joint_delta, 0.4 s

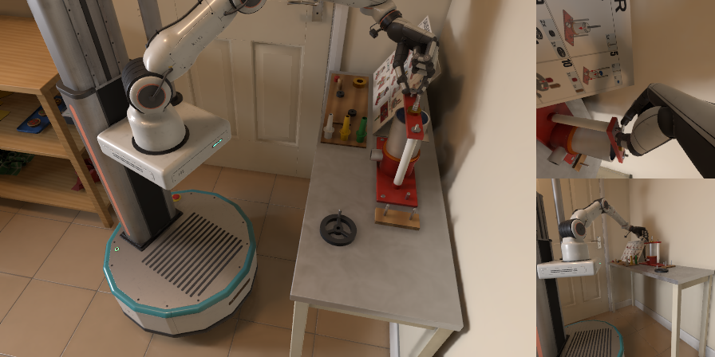R joints -58 48 59 -89 84 15, 638 481 990, 35 -68 -65, 91 42 5, 7, tips 21 45 177, 23 84 178, 9 62 94, -14 59 84, -31 57 76. Torso joints 458. Base. Camera 840 -543 1594, -40 57 -71, 82 57 -1

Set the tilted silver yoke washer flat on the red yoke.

R500502503500497505493t501507498i500493498m500500502r500500501l501500501
